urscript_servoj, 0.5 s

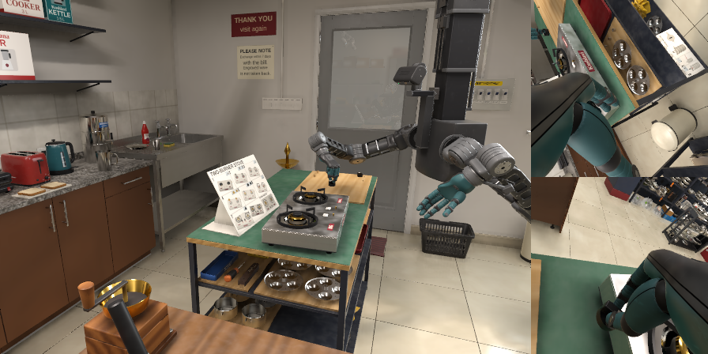R joints 59 32 -47 88 98 -103 -71, 496 -122 999, 0 -1 -100, -55 84 0, 0, tips 18 37 124, 16 58 125, 6 45 63, -10 43 56. L joints 143 123 -105 103 -80 95 56, 346 642 1106, 71 29 -64, -3 92 38, 96, tips 15 12 123, 21 -106 124, 4 -106 125, -13 -107 122. Torso joints 338. Base. Camera 893 1646 1496, -3 -97 -26, -100 3 0
servoj([1.0269, 0.5510, -0.8283, 1.5420, 1.7186, -1.7927, -1.2314]) # right
rq_move(255) # right
set_thumb([0.018, 0.037, 0.124]) # right
set_index([0.016, 0.058, 0.125]) # right
set_middle([0.006, 0.045, 0.063]) # right
set_ring([-0.010, 0.043, 0.056]) # right
servoj([2.4902, 2.1385, -1.8303, 1.7942, -1.3953, 1.6617, 0.9846]) # left
rq_move(0) # left
set_thumb([0.015, 0.012, 0.123]) # left
set_index([0.021, -0.106, 0.124]) # left
set_middle([0.004, -0.106, 0.125]) # left
set_ring([-0.013, -0.107, 0.122]) # left
set_torso([0.338])
set_base([0.000, 0.000, 0.0000])

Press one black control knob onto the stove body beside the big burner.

servoj([1.0862, 0.4606, -0.8342, 1.5066, 1.6789, -1.7389, -1.0700]) # right
set_thumb([0.018, 0.053, 0.118]) # right
set_index([0.019, 0.041, 0.118]) # right
set_ring([-0.010, 0.044, 0.055]) # right
servoj([2.4903, 2.1379, -1.8305, 1.7934, -1.3952, 1.6616, 0.9843]) # left
